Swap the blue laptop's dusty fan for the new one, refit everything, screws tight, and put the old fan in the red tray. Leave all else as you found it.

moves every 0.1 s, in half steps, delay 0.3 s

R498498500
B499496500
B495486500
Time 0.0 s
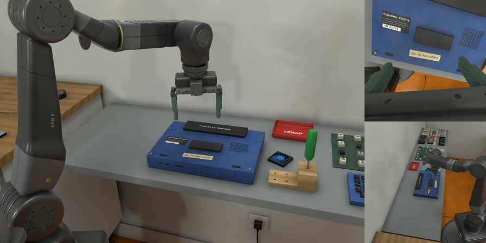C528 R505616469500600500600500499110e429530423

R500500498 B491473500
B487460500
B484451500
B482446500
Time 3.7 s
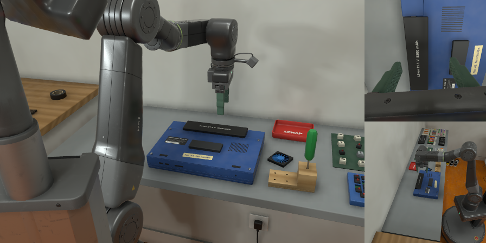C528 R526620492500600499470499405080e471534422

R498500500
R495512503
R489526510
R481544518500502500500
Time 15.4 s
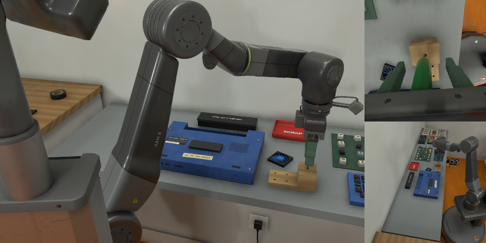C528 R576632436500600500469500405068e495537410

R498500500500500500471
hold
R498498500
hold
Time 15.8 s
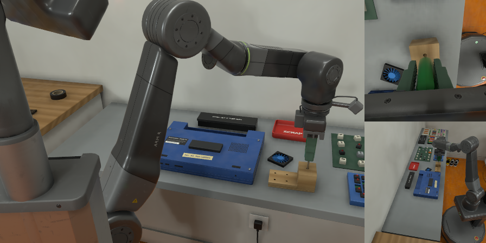C528 R576631436500600500469500405028e495537409

hold
R498490500
R498472500
R498456500
R498446500
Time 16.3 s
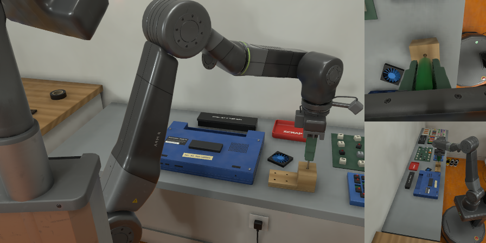C528 R576631436500600500469500405024e495537409

R498446500
R498454500
R498468500
hold
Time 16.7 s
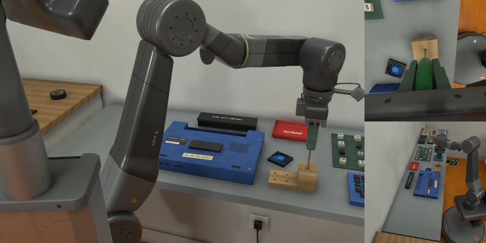C528 R576622436501600500469500405024e492536408

hold
hold
hold
R483498502
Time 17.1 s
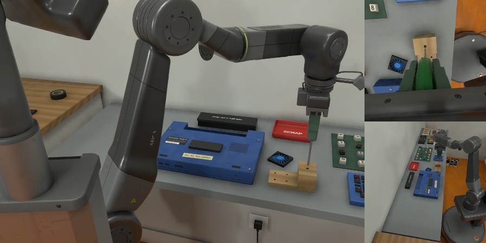C528 R576616436500600500469500405024e491535407

R464498506
R439496508500502500500
R419496512
R409496513500502500500
R404496515
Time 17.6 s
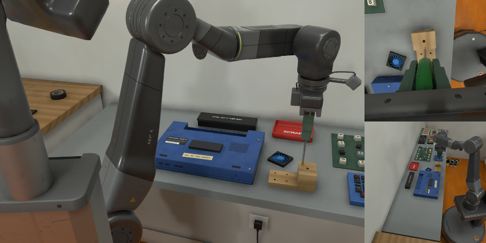C528 R571616437500600500469500405024e488534407

R408496515500504502500
R417498513
R437498508
R458498505
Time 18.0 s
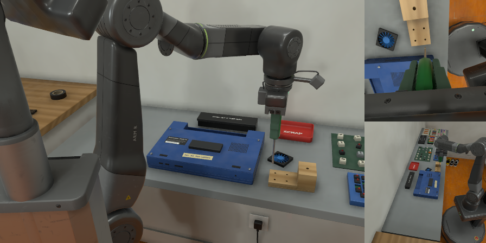C528 R551616440501600500467500405024e474529401

R479498503
hold
hold
hold
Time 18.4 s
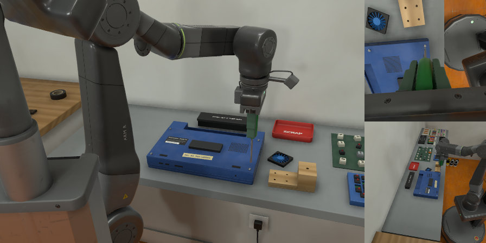C528 R539616442500600500466500406024e464527396

R498512500
R499524498
R499524498
R498516500
R499510504500502498500
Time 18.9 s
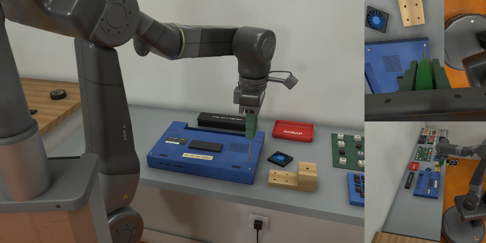C528 R539617442500600500466500406024e464527397

R501504506
R500502502
R499502498
hold
